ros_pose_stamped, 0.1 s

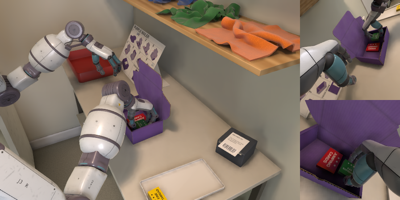R 603 60 58, -1 0 -100, 100 5 -1, 49, tips 21 21 153, 30 90 154, 6 90 155. L 560 351 196, 18 2 -98, -73 67 -12, 50, tips 21 -23 153, 30 -93 154, 6 -93 154. Base. Camera 264 -706 779, 36 73 -58, 89 -45 -1
right_pose: {position: {x: 0.6029, y: 0.0600, z: 0.0581}, orientation: {x: -0.688, y: -0.726, z: 0.001, w: 0.003}}
right_gripper: {position: 0.0487}
right_thumb: {thumb_x: 0.0209, thumb_y: 0.0209, thumb_z: 0.1533}
right_index: {index_x: 0.0300, index_y: 0.0904, index_z: 0.1544}
right_middle: {middle_x: 0.0057, middle_y: 0.0895, middle_z: 0.1545}
left_pose: {position: {x: 0.5604, y: 0.3510, z: 0.1958}, orientation: {x: -0.404, y: 0.910, z: -0.028, w: 0.084}}
left_gripper: {position: 0.0502}
left_thumb: {thumb_x: 0.0209, thumb_y: -0.0227, thumb_z: 0.1529}
left_index: {index_x: 0.0300, index_y: -0.0931, index_z: 0.1545}
left_middle: {middle_x: 0.0059, middle_y: -0.0934, middle_z: 0.1542}
base: {forward: 0.0000, left: 0.0000, turn_left: 0.000}

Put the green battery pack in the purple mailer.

right_pose: {position: {x: 0.6029, y: 0.0601, z: 0.0311}, orientation: {x: -0.688, y: -0.726, z: 0.000, w: 0.003}}
right_gripper: {position: 0.0337}
right_thumb: {thumb_x: 0.0221, thumb_y: 0.0389, thumb_z: 0.1509}
right_index: {index_x: 0.0298, index_y: 0.0790, index_z: 0.1523}
right_middle: {middle_x: 0.0058, middle_y: 0.0831, middle_z: 0.1530}
left_pose: {position: {x: 0.5604, y: 0.3511, z: 0.1957}, orientation: {x: -0.404, y: 0.910, z: -0.028, w: 0.084}}
left_thumb: {thumb_x: 0.0209, thumb_y: -0.0217, thumb_z: 0.1534}
left_index: {index_x: 0.0303, index_y: -0.0923, index_z: 0.1545}
